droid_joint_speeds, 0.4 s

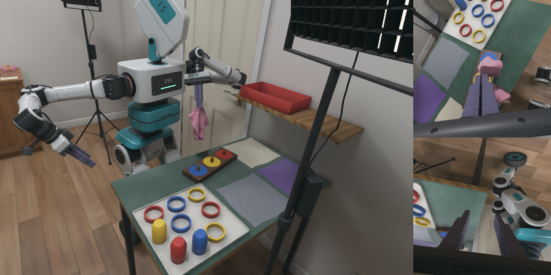R joints 101 127 -96 109 -60 98 87, 188 -464 158, 10 57 -82, -98 18 0, 50. L joints 88 24 -52 137 85 -107 37, 337 27 304, 42 -33 -85, -87 -42 -27, 2. Torso joints 336. Base. Camera 1013 -800 723, -52 70 -48, 77 63 8

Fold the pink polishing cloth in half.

[0.00, 0.00, 0.00, 0.00, 0.00, 0.00, 0.00, 0.61, 0.01, 0.00, 0.00, 0.00, 0.01, 0.00, 0.01, 1.00, 0.000, 0.000, 0.000, 0.414]
